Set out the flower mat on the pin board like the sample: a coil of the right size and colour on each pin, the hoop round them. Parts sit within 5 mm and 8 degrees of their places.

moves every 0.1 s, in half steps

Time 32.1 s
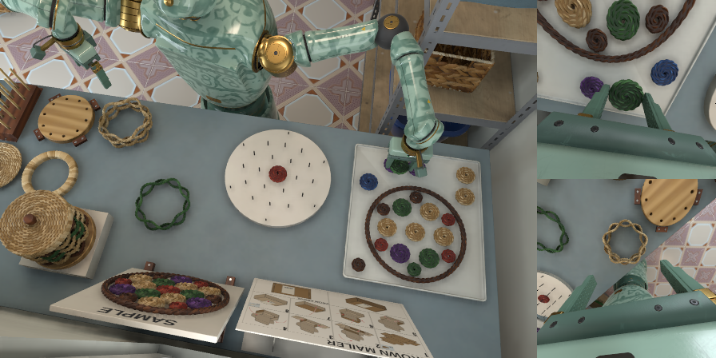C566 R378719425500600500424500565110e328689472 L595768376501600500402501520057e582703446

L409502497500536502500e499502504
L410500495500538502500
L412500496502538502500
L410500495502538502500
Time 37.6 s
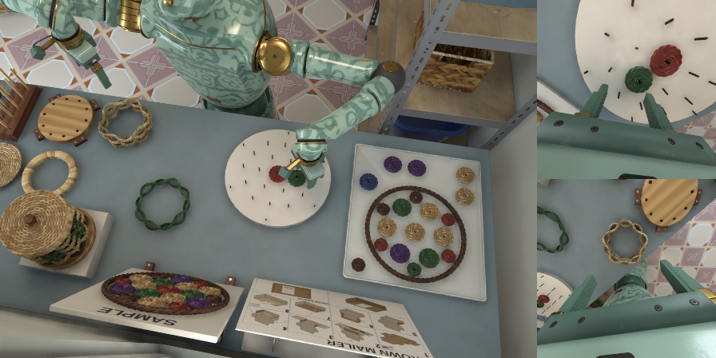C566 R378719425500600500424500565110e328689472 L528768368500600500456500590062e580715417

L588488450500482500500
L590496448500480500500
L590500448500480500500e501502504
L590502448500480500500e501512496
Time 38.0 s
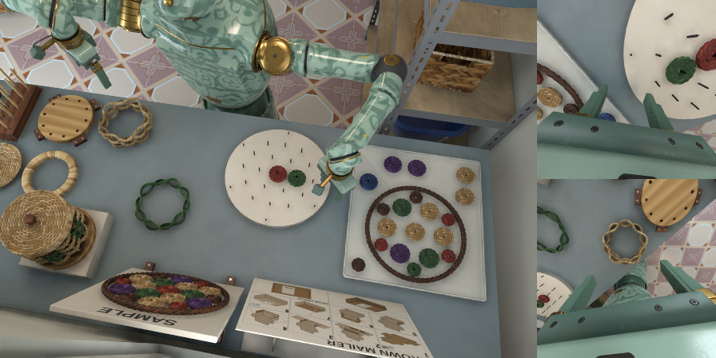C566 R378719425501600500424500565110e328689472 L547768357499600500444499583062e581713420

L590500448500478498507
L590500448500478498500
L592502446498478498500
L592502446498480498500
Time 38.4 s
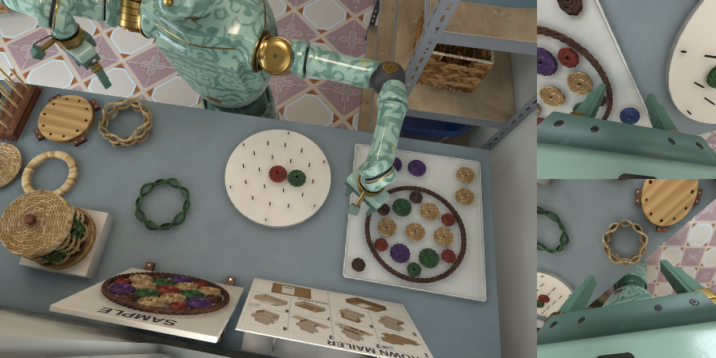C566 R378719425500600500424500565110e328689472 L566768345500600500432499573069e580716417

L590504448498480498500
L588512448500480500500
L575526454500484498500
L557542466500486498500
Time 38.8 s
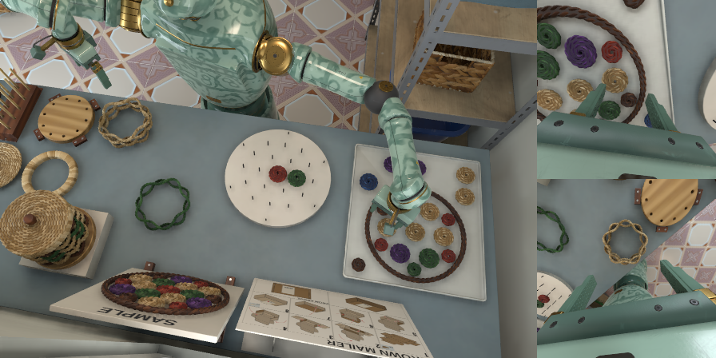C566 R379719425500600500424500565110e328689472 L583771335499600501423499564069e576723407

L535544479498490498500
L518540488
L507526495498498498500
L502512500
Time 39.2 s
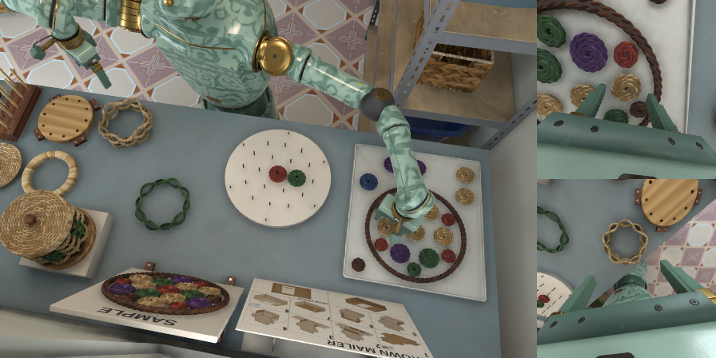C566 R378719425500600500424500565110e328689472 L587778333499600500420500561069e574727404

L500502500
hold
hold
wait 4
L500508502
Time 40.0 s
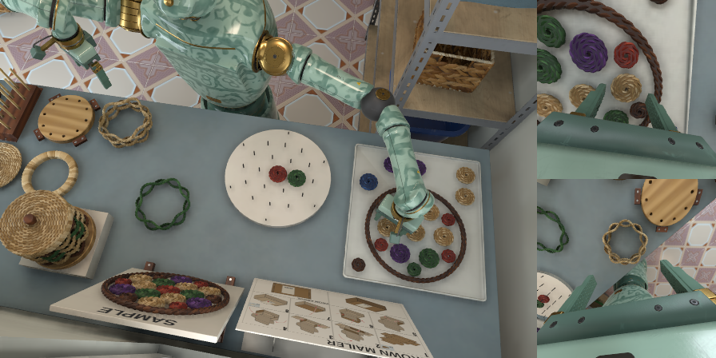C566 R378719425500600500424500565110e328689472 L587778333500600500420500561069e575727404

L500516502
L500522500
L500522500
L500516502
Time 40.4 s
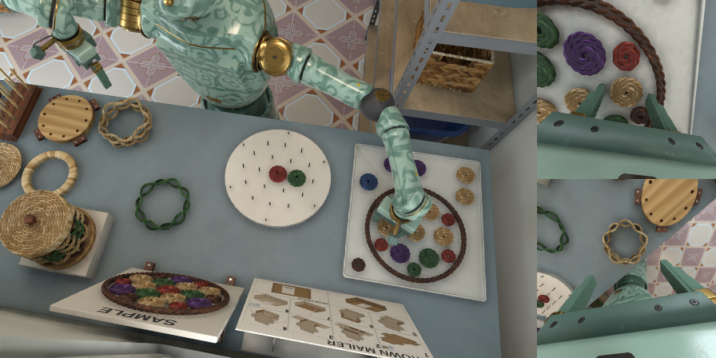C566 R378719425500600500424500565110e328689472 L587783333500600500420500561069e575727404

L500510502
hold
hold
L500498500500500500480
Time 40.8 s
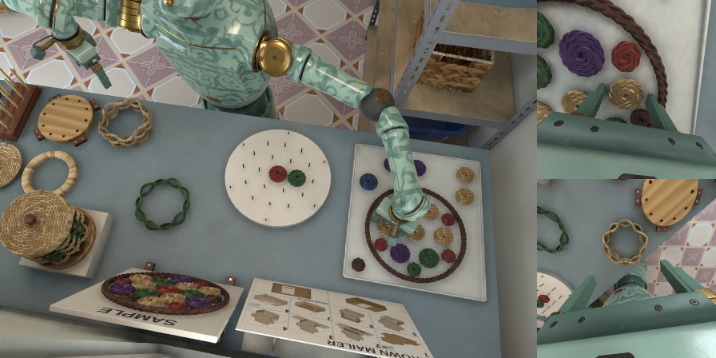C566 R378719425500600500424500565110e328689472 L587784333500600500420500561069e575728404

hold
hold
hold
L500496502
L500480502
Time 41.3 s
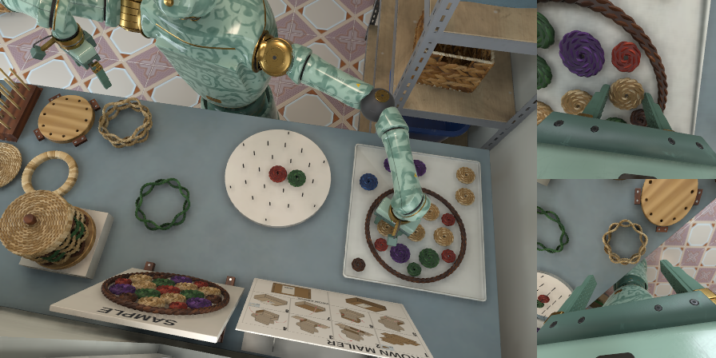C566 R378719425500600500424500565110e328689472 L587784333500600500420500561057e575728404

L498458502
L485436508500498500500
L466428513500494500500
L438442524500492500500
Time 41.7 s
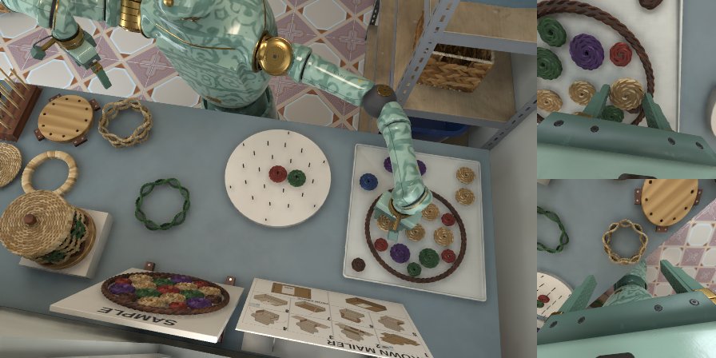C566 R378719425500600500424500565110e328689472 L583772334500600500419500559057e576725406

L412468534500492500500
L399488540502490500500
L399496540502490502500
L400500538502490502500
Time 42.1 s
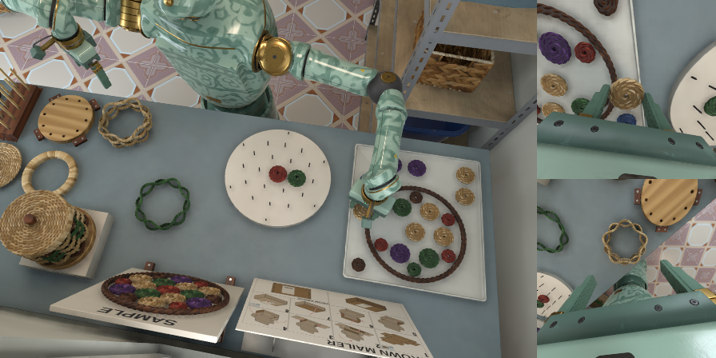C566 R378719425500600500424500566110e328689472 L564768341501600499416501554057e579719412

L397500540502490502500
L397500540502490502500
L397500540500490502500
L395500540500490502500
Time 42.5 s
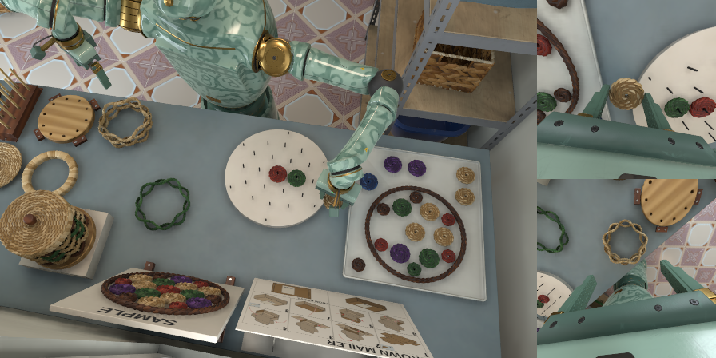C566 R378719425500600500424500565110e328689472 L543768350501600500412501547057e579718412

L395500540502490502500
L400502538502490502500
L402504537500490502500
L410506534500492500500e472538454
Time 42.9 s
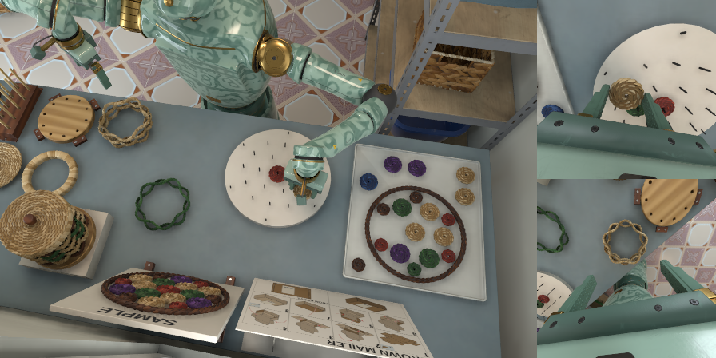C566 R378719425500600500424500565110e328689472 L521769358500600499408501540057e575726404

L427510528e473530460
L451514517502498502500
L472520512502498502500
L487514506
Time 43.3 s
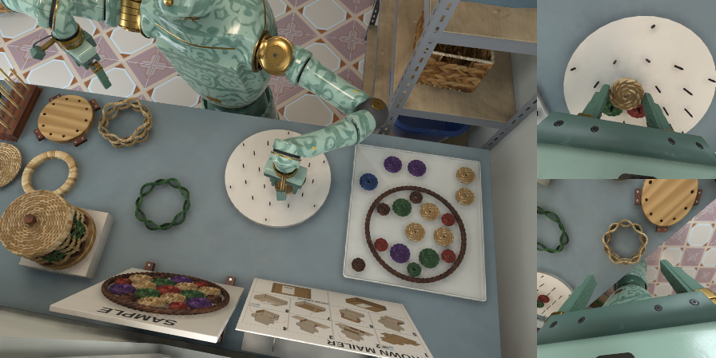C566 R378719425500600500424500565110e328689472 L510772362500600500407500538057e570731398

hold
hold
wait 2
L502500500
L504504501
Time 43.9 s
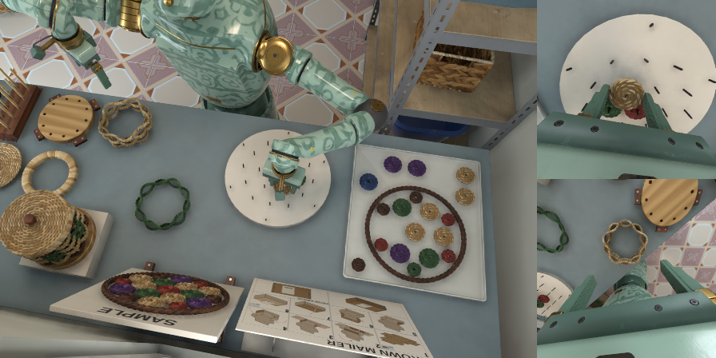C566 R378719425500600500424500565110e328689472 L510773362500600500407500538057e570731398

L502508500
L500510500
L500510500
L502510500
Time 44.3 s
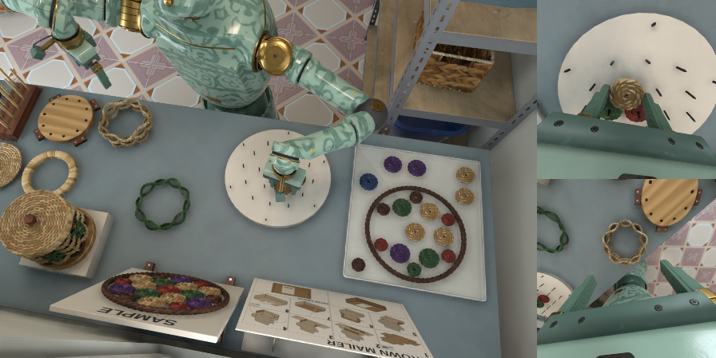C566 R378719425500600500424500565110e328689472 L510775362500600500407500538057e571732398

L502510500
L500512502
L500512502
L500510502
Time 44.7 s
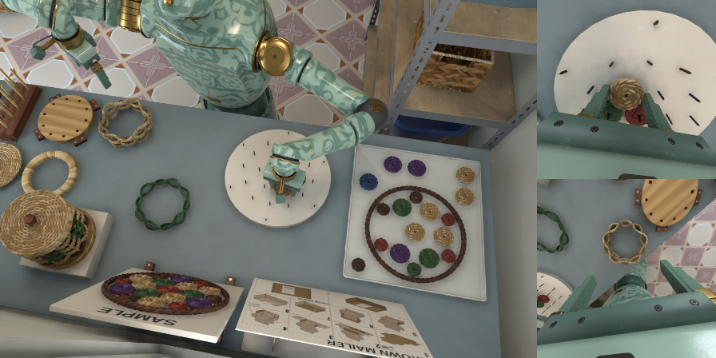C566 R378719425500600500424500565110e328689472 L510778362500600500407500538057e571732399

L500510500
L500510500
L500510500
L502510502
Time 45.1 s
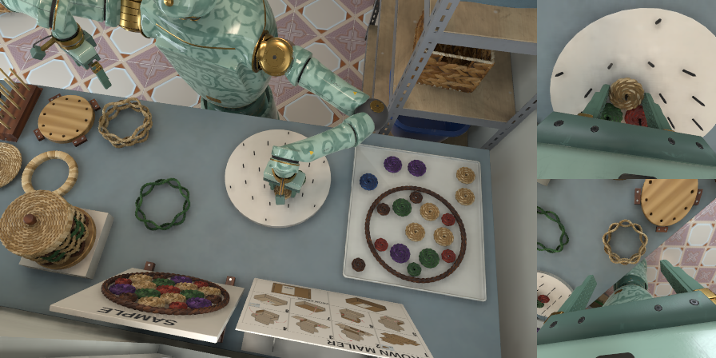C566 R378719425500600500424500565110e328689472 L510780362500600500408500538057e571733399

L502508502
hold
L500500500
hold
L500500500500500500510
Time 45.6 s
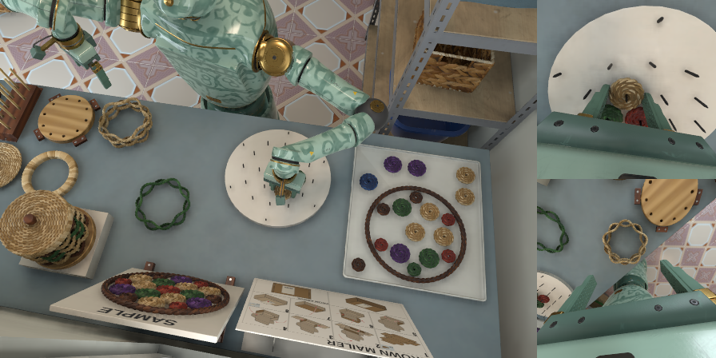C566 R378719425500600500424500565110e328689472 L510781362500600500408500538057e571733399

L500500500498500500505
hold
hold
hold
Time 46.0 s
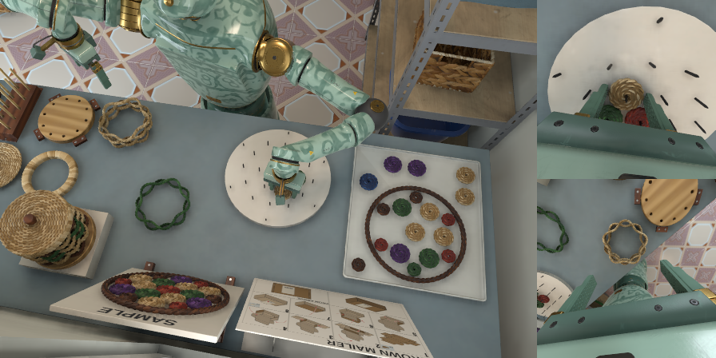C566 R378719425500600500424500565110e328689472 L510781362500600500408500538062e571733399

L500484502
L502466500
L518448499
L541438496502502500500
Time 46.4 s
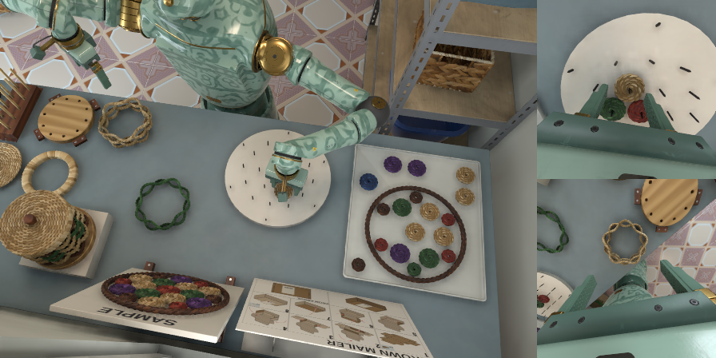C566 R378719425500600500424500565110e328689472 L513773361500600500408500538062e572731400

L570450492502504500500
L592474489500506500500
L605490487500506500500
L607496485500506500500
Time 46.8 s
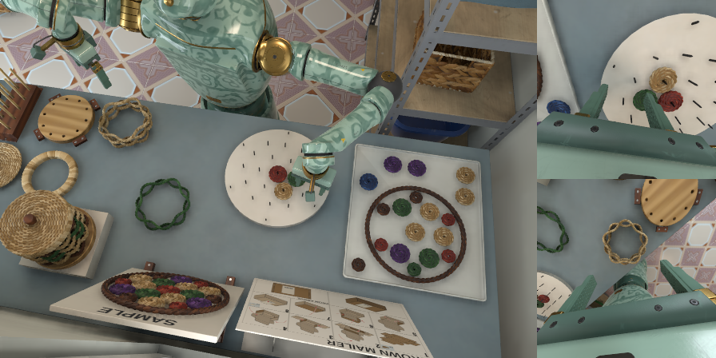C566 R379719425500600500424500565110e328689472 L532768359499600500409499542062e578719412

L607498485500508498500e518462555
L609498485498508498507
L607500485500508500500
L607500485500508500500
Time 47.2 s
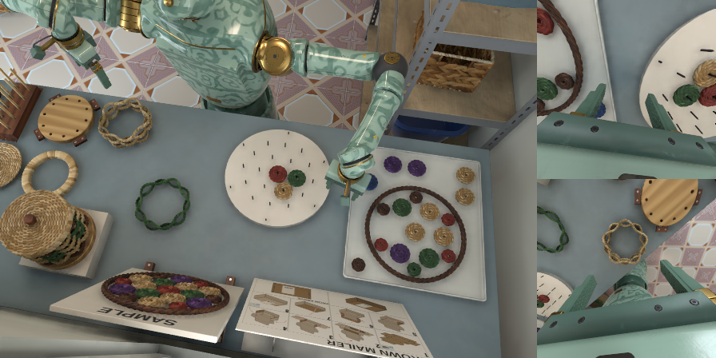C566 R378719425501600500424500565110e328689472 L555768355499600501412499547069e581712421

L607500485500508498500
L607500485498508498500e504504513
L605500487498508498500
L605500487500508498500
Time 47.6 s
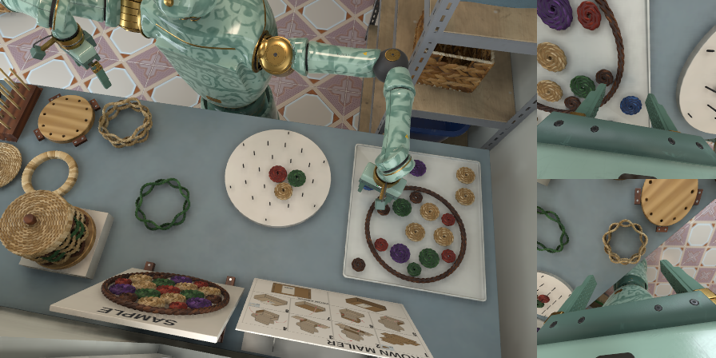C566 R379719425500600500424500565110e328689472 L577768352500600500414500552069e582712424

L603506484500506498500
L601514484500506500500
L583528487500506500500
L562542491
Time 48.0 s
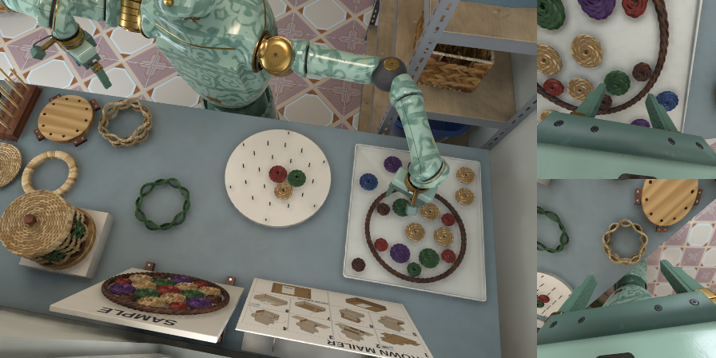C566 R379719425500600500424500565110e328689472 L597772349499600500417499555069e581715420

L535544493498504498500
L517538496
L502524498
hold
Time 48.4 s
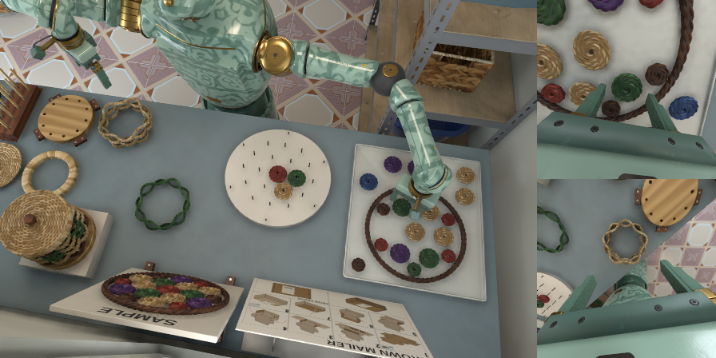C566 R378719425500600500424500565110e328689472 L601779349500600500417500556069e581717418

hold
L500498500
hold
L500506500
L500514500
